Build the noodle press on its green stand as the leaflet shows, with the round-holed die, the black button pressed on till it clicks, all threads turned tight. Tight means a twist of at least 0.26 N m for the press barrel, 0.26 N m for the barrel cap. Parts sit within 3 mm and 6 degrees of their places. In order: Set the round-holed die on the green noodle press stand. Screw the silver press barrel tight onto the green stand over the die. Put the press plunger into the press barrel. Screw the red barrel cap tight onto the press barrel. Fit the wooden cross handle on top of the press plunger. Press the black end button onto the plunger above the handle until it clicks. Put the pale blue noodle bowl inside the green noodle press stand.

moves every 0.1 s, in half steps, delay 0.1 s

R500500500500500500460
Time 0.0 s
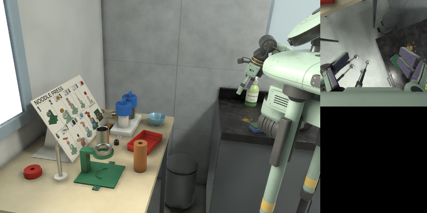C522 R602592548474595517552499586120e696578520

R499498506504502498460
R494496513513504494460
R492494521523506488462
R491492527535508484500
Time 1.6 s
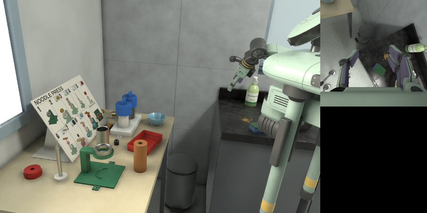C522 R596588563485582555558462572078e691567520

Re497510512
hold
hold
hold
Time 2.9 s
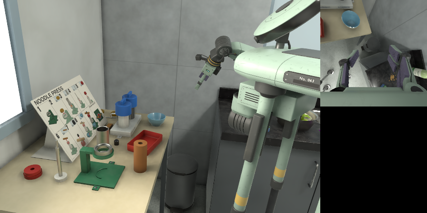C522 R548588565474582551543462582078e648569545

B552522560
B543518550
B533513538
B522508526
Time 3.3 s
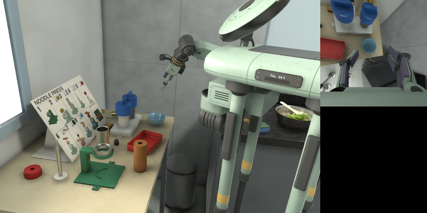C522 R505588559466582546527462588078e607569557

B510504512
hold
hold
hold
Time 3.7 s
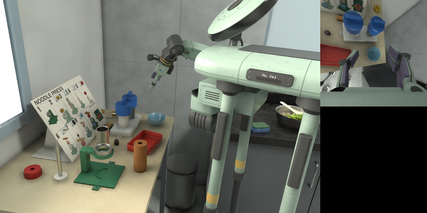C522 R495588556464582544523462590078e597569559

hold
hold
hold
hold
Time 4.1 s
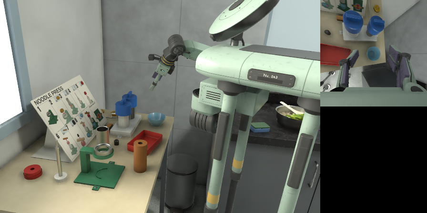C522 R495588556463582544523462590078e597569559

R483502513
R464506529499502502500
R436510548498504503500
R415512559498504503500
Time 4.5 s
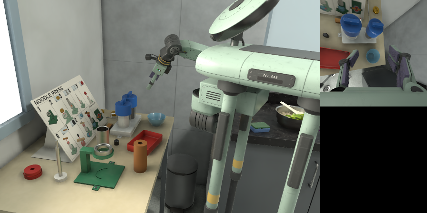C522 R490589560463582544524463590078e595569560

R399516567496504507500
R392520570495506509500e409526550
R393526569495506511500e405544552
R391536567494506510500
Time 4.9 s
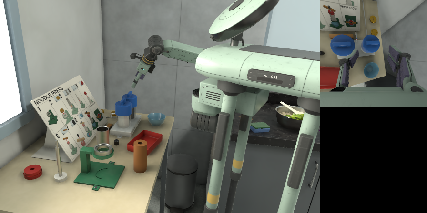C522 R469593574462582542529468590078e579568567

R401550566491508506500
R410564567487508502500
R424582568476510485500
R440594564465510472500
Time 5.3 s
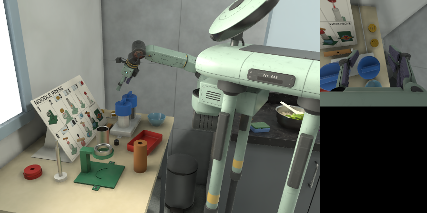C522 R449604588463585536535476591078e561575574

R454604561459510463500
R466606559458508461500
R479600555463506464500
R484594549473506472500
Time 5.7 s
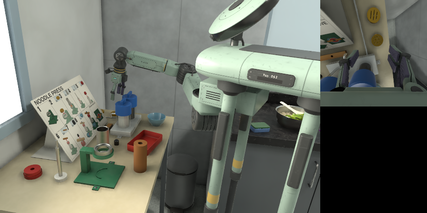C522 R440625601489599510537494593078e537582576

R490572536484504483500
R494550525
R497524512500502500500
hold
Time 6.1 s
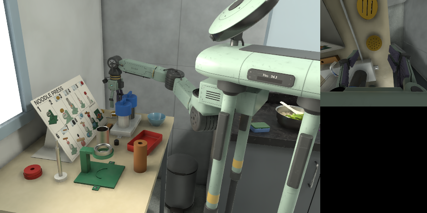C522 R438639608500600500538500592078e521589573

hold
hold
R496516502
R493534503
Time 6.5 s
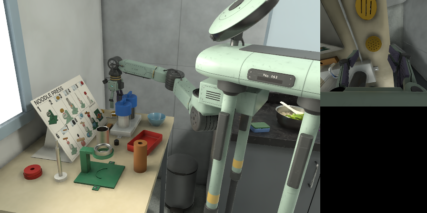C522 R438639608500600500539500592078e521590574

R492552502
R492554502
R496544500
R497528501
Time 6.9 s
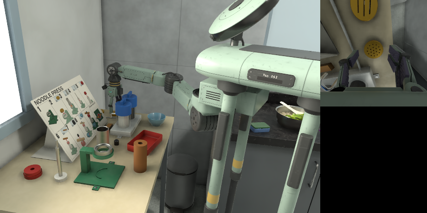C522 R437648608500600500539500592078e520594574

R500514500
hold
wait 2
R500498500500500500468
hold
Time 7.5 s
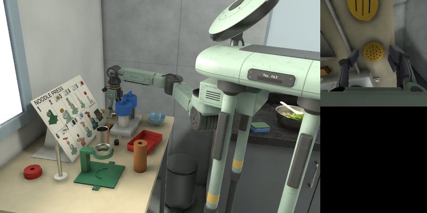C522 R437652608500600500539500592078e520596574

R500500500
hold
hold
hold
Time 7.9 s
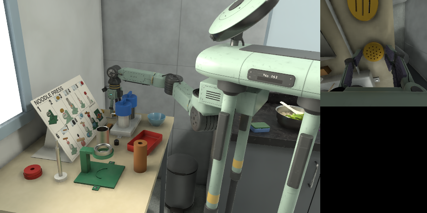C522 R437652608500600500539500592057e520596574

hold
hold
hold
hold
